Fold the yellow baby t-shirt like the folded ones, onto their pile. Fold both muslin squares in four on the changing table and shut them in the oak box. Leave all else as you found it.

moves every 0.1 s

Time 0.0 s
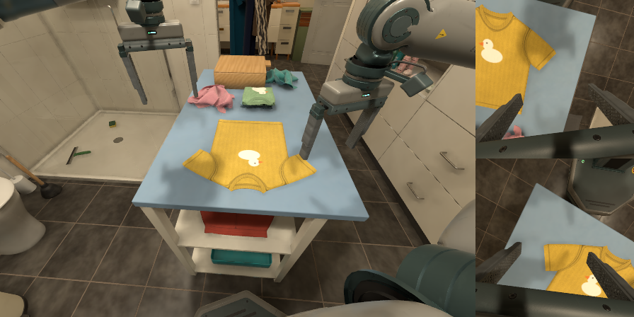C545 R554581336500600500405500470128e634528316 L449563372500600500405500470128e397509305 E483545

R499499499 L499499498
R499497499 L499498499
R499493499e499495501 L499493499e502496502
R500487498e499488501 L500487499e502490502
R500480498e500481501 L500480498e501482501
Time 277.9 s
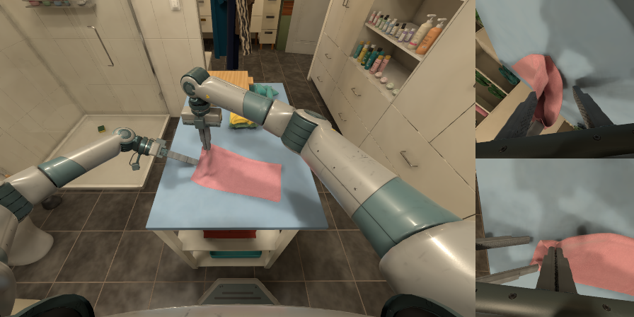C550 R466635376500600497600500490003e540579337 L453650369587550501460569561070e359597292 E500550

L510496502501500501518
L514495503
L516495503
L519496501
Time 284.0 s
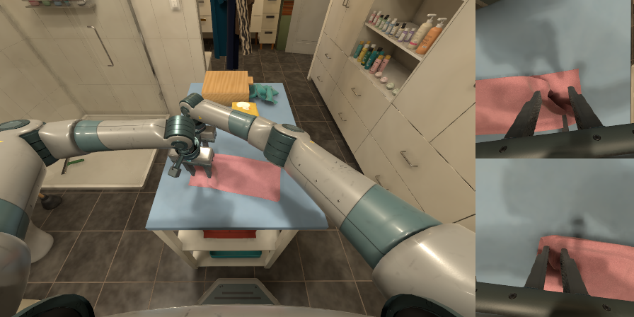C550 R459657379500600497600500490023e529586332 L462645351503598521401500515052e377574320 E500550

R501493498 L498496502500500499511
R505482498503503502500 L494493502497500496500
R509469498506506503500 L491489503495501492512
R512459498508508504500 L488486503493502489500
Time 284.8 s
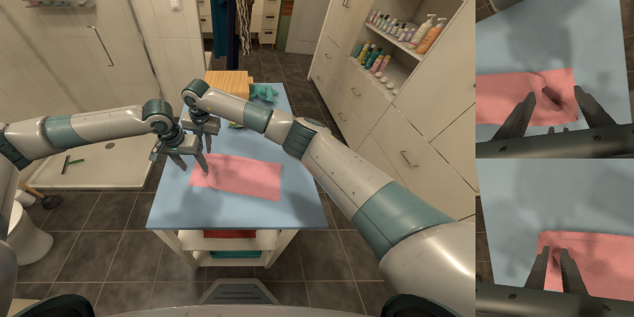C550 R463641379495600507598506480023e542584336 L457640353517598511403515516075e367571313 E500550

hold
hold
B499500500
B492500500
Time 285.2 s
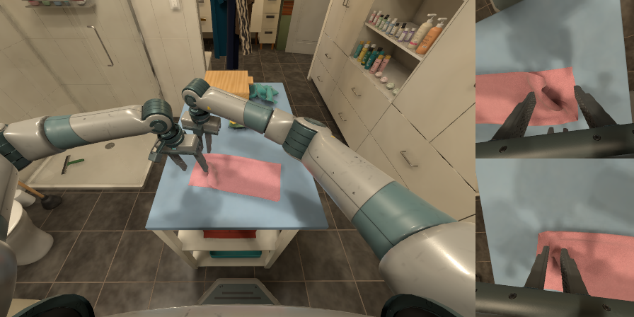C550 R463641379495600507598506480023e542584336 L457640353517598511403515516075e367571313 E500550

B478500500
B461500500
B448500500
B441500500
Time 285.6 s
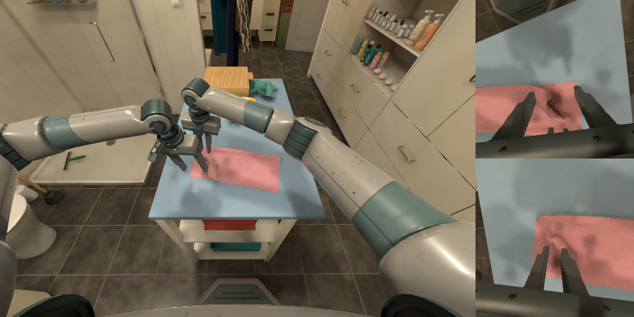C550 R463642377495600506598506480023e542584334 L457640351517598510403515516075e367571311 E500550

B439500500
B443500500
B452500500
B466500500
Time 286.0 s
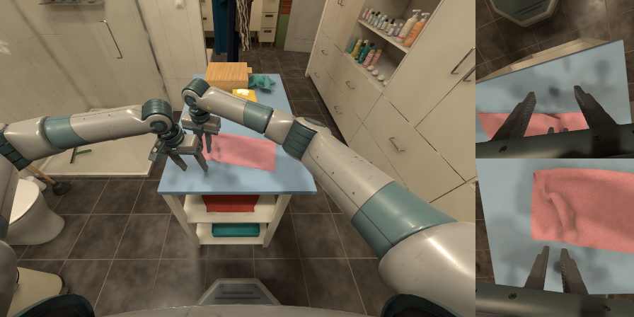C550 R463641380495600507598506480023e542584338 L457639354517598511403515516075e367572315 E500550

L501500502 B481500500
R501500502
hold
hold
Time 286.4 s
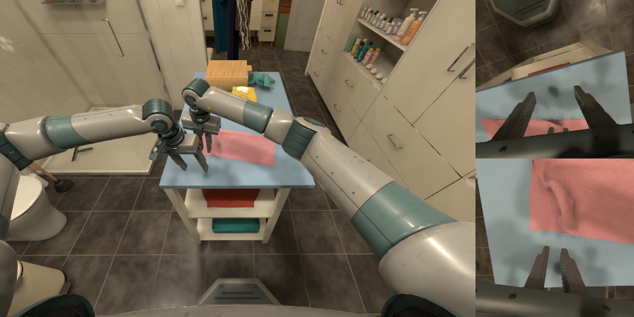C550 R463642380495600507598506480023e541584336 L457640354517598511403515516075e367571314 E500550

hold
hold
hold
hold
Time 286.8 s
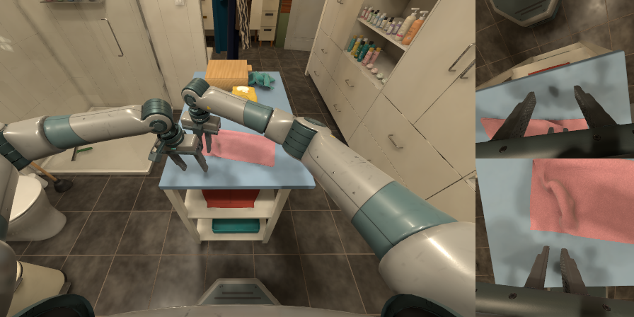C550 R463641379495600507598506480023e542584336 L457639353517598511402515516075e367571313 E500550

hold
hold
hold
hold
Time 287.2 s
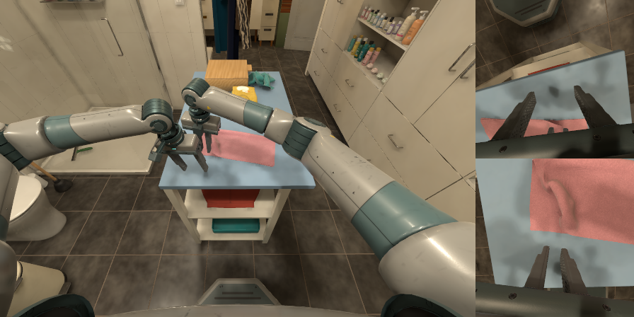C550 R463641379495600507598506480023e542584336 L457640353517598511403515516075e367571313 E500550

R514498512503500500497 L499498509499500497500
R528498526505500500496 L496497520499500494503
R540499537507500500497 L494497529498499491500
R542499540508500501496 L494497531498499490503
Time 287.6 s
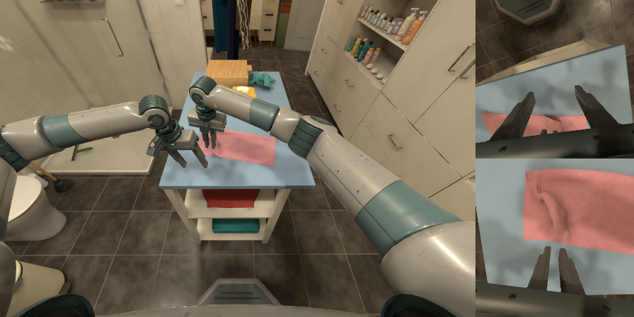C550 R469641386495599511598507481017e547583337 L456639359522597509403521516078e366572312 E500550

R541498539508500501500 L494497532498499490500
R540498539509500500497 L495497532498499490500
R534502536508500498500 L503498533498499488500
R528507532508500496500 L512500536497499487500
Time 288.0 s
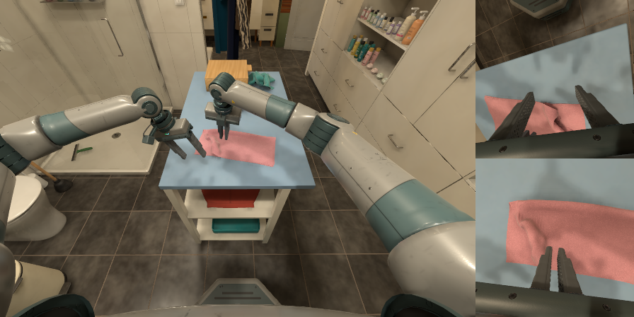C550 R482641399495598520598509481012e556582338 L454639370534594506407533514080e365573311 E500550

R522511529508500495500 L519501538497499486500
R521512529508500495497 L521501539496498485503
R521512529508499495500 L522501539496498485500e527515517
R520511528507499495500 L522500538497498485500e529514518
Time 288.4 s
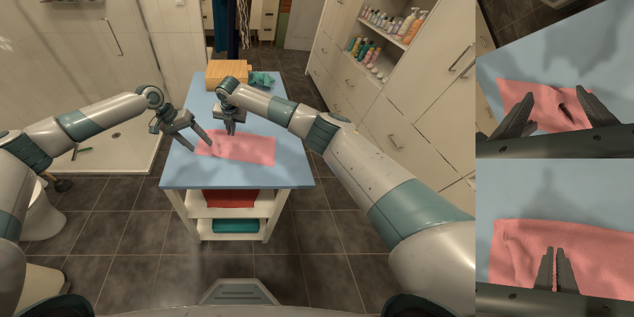C550 R489646410500596529598505482007e557582338 L460639383550587502414549510083e372579315 E500550

R520511528507499495500 L522500538497498486500
R519512527507500495500 L521501537497498486500
R515516520506500496500 L520507530
R510520511503500498503 L519515522
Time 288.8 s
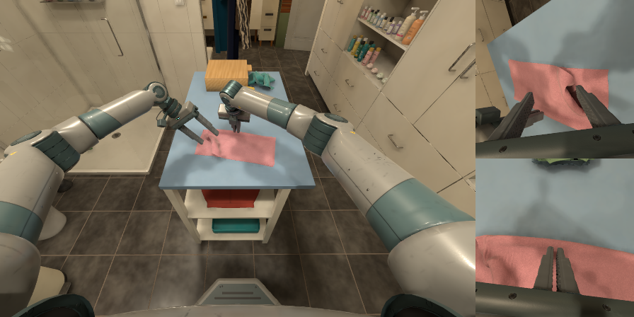C550 R495650419506593536599500483007e555582338 L467640396563577500423563507083e383583321 E500550

R506523504501500500503 L519520516
R505522501501500500497 L517520513
R504516500 L512514509501500500500
hold
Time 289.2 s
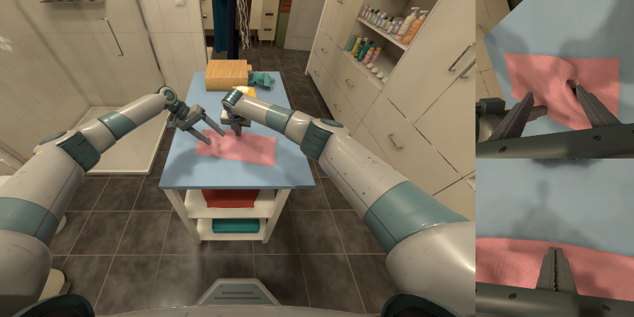C550 R497658421506593537599500483003e554586336 L472647401564577500423564507083e391587324 E500550

L502501500
hold
hold
L501499499
hold
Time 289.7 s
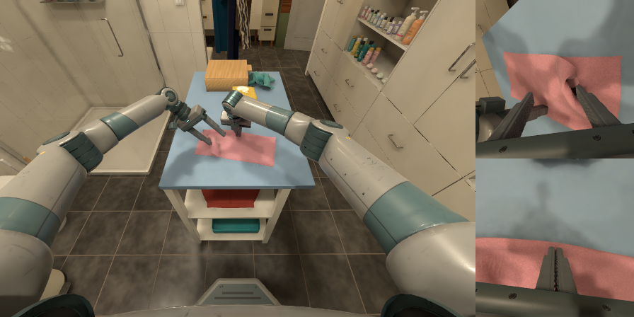C550 R497658421506593537599500483003e554586336 L473648401564577500423564507083e392587325 E500550

hold
L501500497499500497500
L501501495497501493497
R501501499 L500503493496501490500
L501502493496501490500
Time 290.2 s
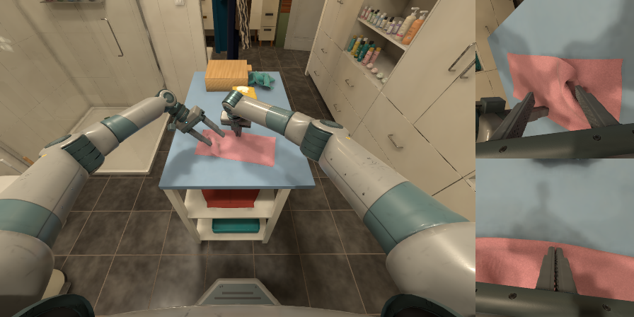C550 R497658421506593537599500483003e554586336 L473648400569573498428569506080e392590324 E500550

L504502495497501493500
L508501496
L511500498
L512500499
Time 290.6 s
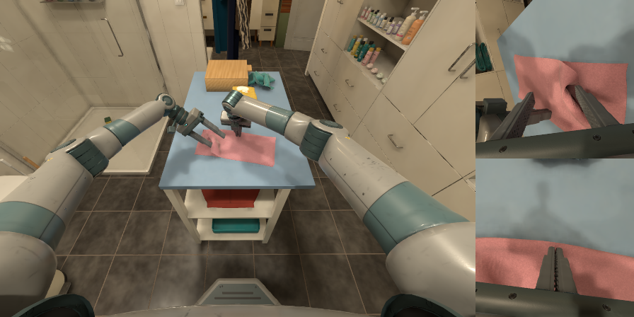C550 R497658421506593537599500483003e554586337 L474649399573568495432573505080e394592324 E500550

L509501499
L505502499
L502503499
L502502499
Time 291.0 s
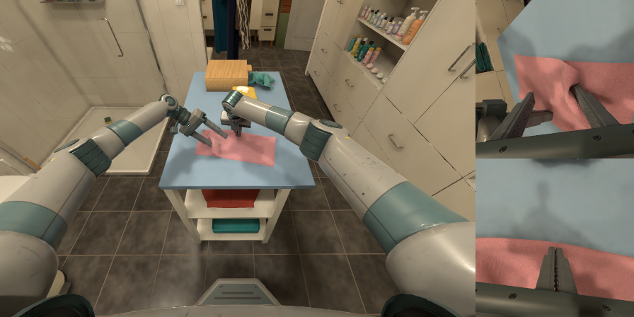C550 R497658421506593537599500483003e554586337 L476650399573568495432573505080e395593324 E500550

L502501499
hold
hold
L498500498
L496500497
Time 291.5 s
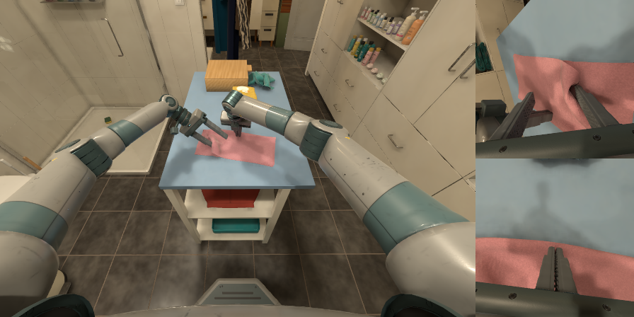C550 R497658421506593537599500483003e554586337 L477650400573568495432573505079e395593324 E500550

L494500496
L493500496
L493500496
L493500496
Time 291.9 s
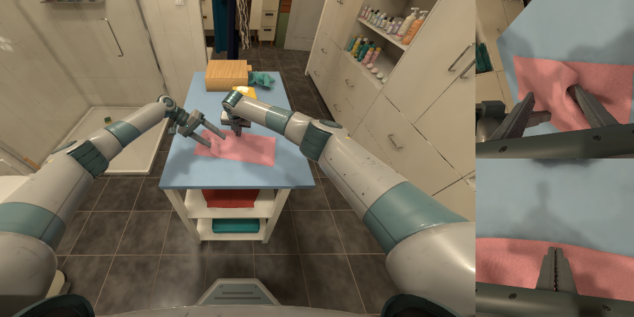C550 R497658421506593537599500483003e554586337 L474650399573568495432573505079e393593323 E500550

L492500495e495497499
L491500494
L491499494
L491500494
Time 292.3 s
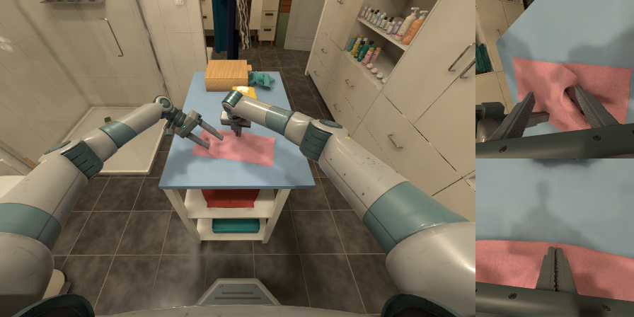C550 R497658421506593537599500483003e554586337 L472650397573568495432573505079e390592322 E500550

L491500494
L492500494
L495499495
hold
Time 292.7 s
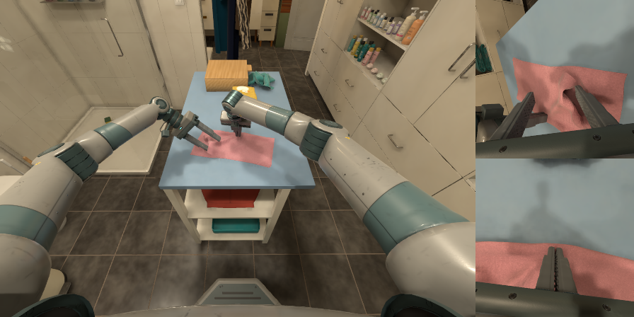C550 R497658421506593537599500483003e554586337 L469650396573568495432573505079e388593320 E500550

hold
L500500499
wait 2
L498499498
L495499496
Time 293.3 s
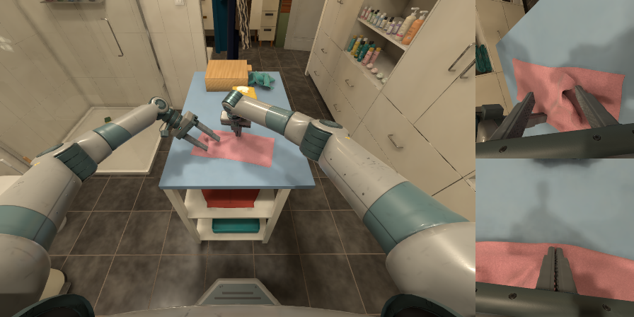C550 R497658421506593537599500483003e554586337 L468650395573568495432573505079e387593320 E500550

L493500495
L493500494
L493499495
L493499495
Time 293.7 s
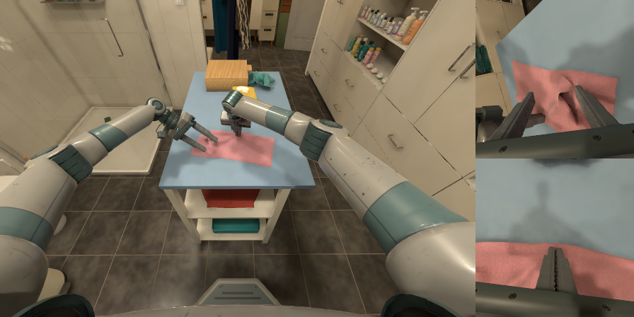C550 R497658421506593537599500483003e554586337 L466650394573568495432573505079e385593318 E500550

L492499495
L493499494
L493499494
L494499495
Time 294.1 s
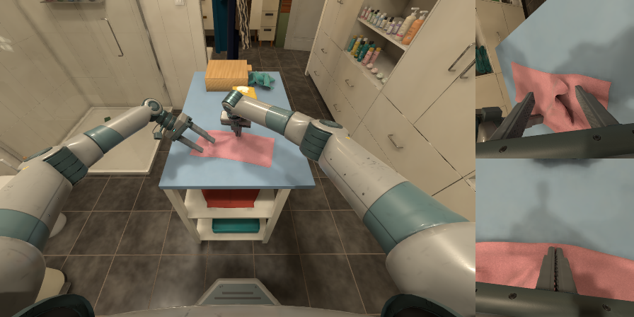C550 R497658421506593537599500483003e554586337 L463650392573568495432573505079e382593317 E500550

L496500496
hold
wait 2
L501495499
R501500498500500500509 L499491499500500500490
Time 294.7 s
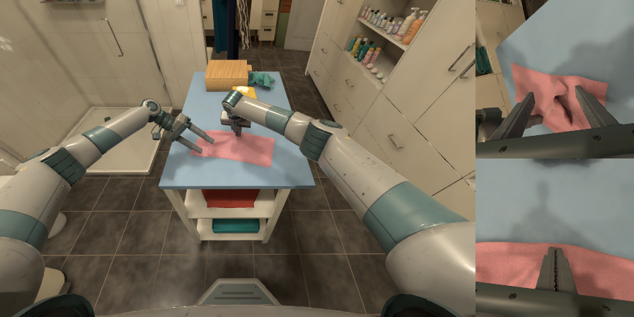C550 R497658421506593537599500483003e554586337 L462650392573568495432573505079e381593316 E500550

R499491496 L490488499500500497500
R497481494500500500512 L479488500500500494482
R494472493 L471489499499500491500
R491469490499500500509 L469490499499500490497
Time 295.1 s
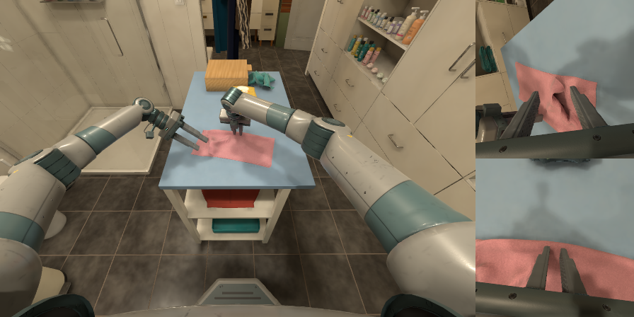C550 R496654420506593537599500483020e555584337 L456647392577564495436577504060e379593314 E500550

R482475483497499501500 L473493500500500491500
R472483475495499501509 L479497502500500492497
R463489469494498501500 L484500502500500494500
R461490467493498501508 L486501503499500494496
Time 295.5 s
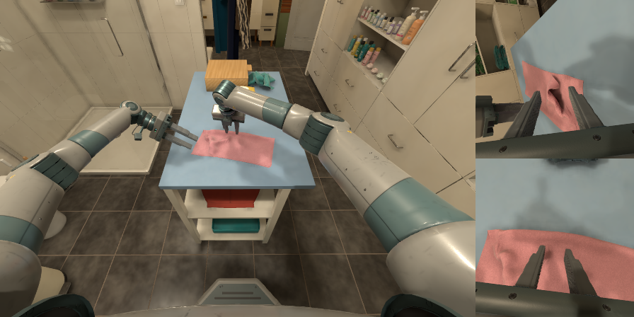C550 R489648414505594534599500484038e552581338 L448645392582557495443582504054e378595312 E500550

R461490467493498501500 L486501503499500494500
R463490467493498501500 L487501503500500495500
R470496474 L492500502500500496500
R480501481
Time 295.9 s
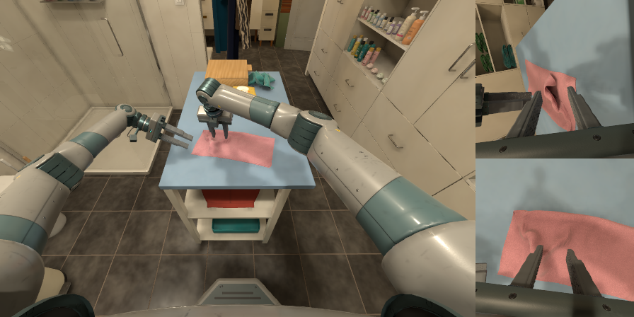C550 R475644403504596526599500487046e544580337 L443646394586550494450586504050e380596313 E500550

R487506487 L500499499
R491507490500500500503
R494505493
hold
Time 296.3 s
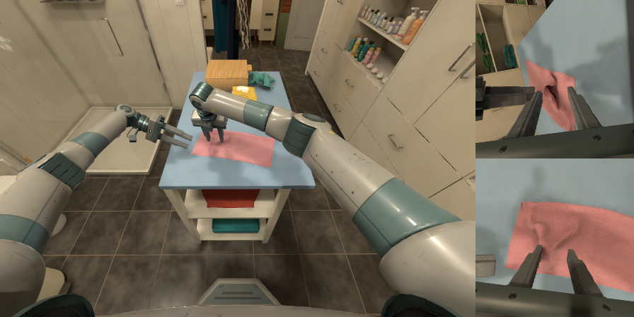C550 R471647399504597526599500487049e541582337 L443646394587550494450587503050e381596314 E500550

R500500498
hold
hold
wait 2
R494504488
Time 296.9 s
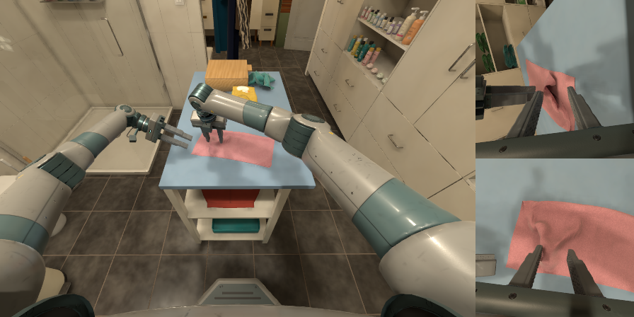C550 R471647399504597526599500487049e541582336 L443646394587550494450587503050e381596314 E500550

R489509479
R488514478
R494515486
R498516493
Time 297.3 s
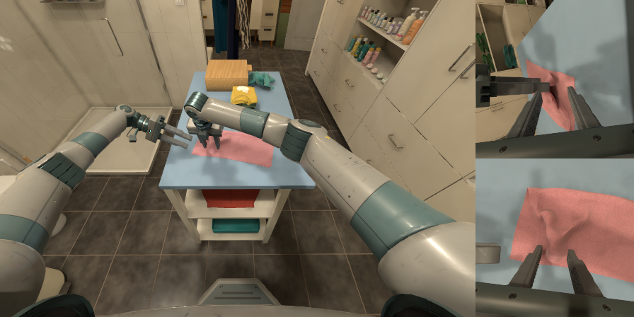C550 R467651393504596526599500487049e540585335 L443646394587550494450587503050e381596314 E500550

R500516496
R501512497
hold
hold
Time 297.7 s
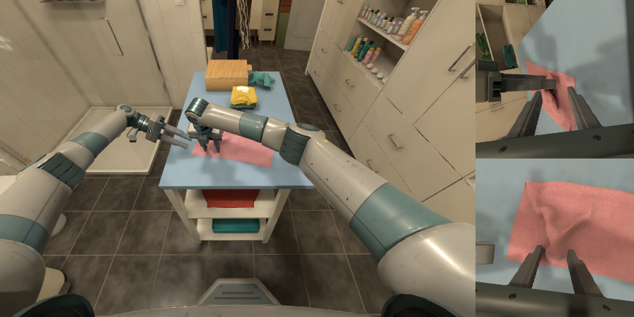C550 R467656392504597526599500487049e540588334 L443646394587550494450587503050e381596314 E500550

R501499498500500501496
hold
R501499499500500500496
R501498499500500500500
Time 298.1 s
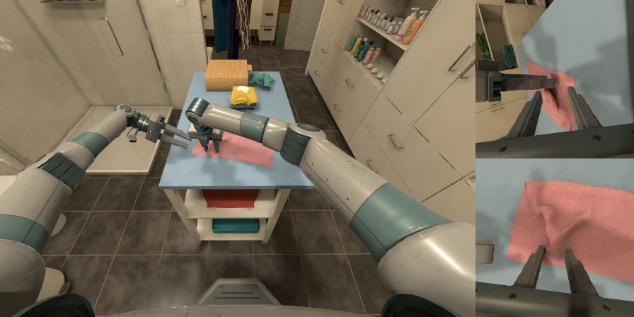C550 R467656392503597526599500487041e540588334 L443646394586550494450587503050e381596314 E500550

R501498499500500500495
hold
hold
R501499499500500500496
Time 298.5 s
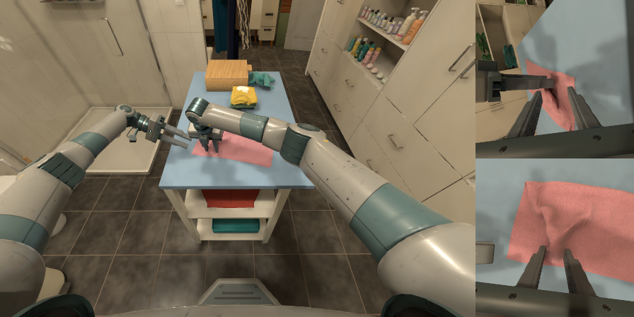C550 R467656392503597526599500487036e540588334 L443646394587550494450587503050e381596314 E500550

hold
R501499499500500500496
hold
R501499499500500500496
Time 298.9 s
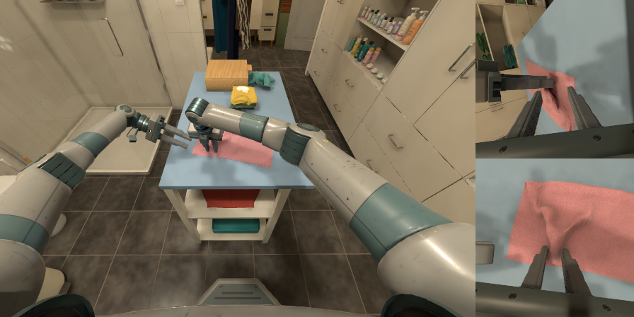C550 R467656392503597526599500487028e540588334 L443646394587550494450587503050e381596314 E500550

hold
hold
hold
R501498499500500500496
hold
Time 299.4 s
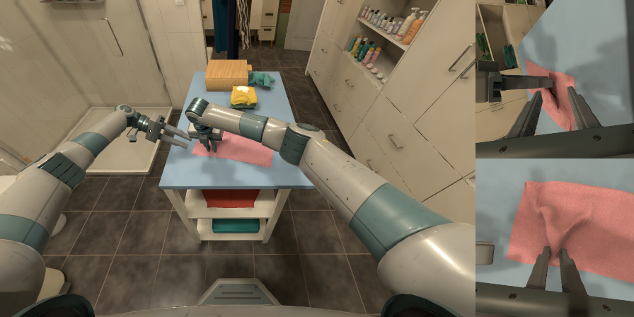C550 R467656393504597525599500487020e540588334 L443646394587550494450587503050e381596314 E500550

R501498498500500500496
hold
R501499498501500500496
R501499499
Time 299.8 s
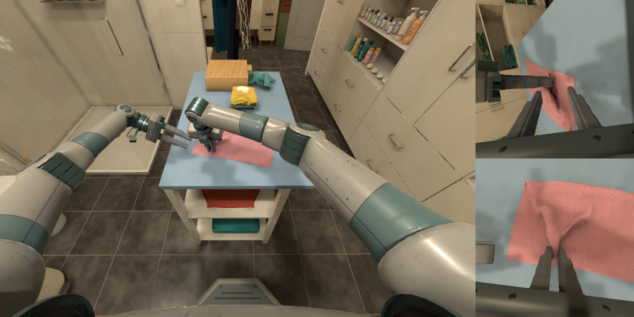C550 R467656392504597525599500487013e540588334 L443646394587550494450587503050e381596314 E500550

hold
hold
R501499499500500501497
R501499499500500501505
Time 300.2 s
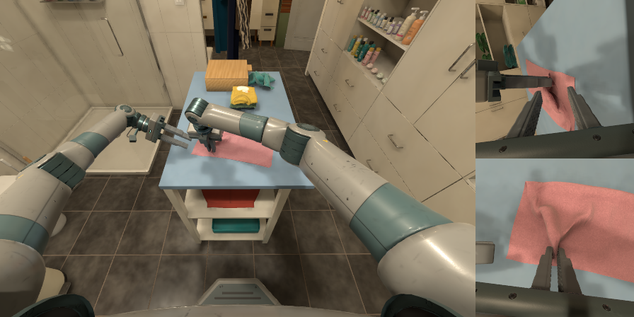C550 R467656392504596526599500487011e540588334 L443646394587550494450587503050e381596314 E500550

R501499499500500500505
R501498499
R501498499500500500505
hold
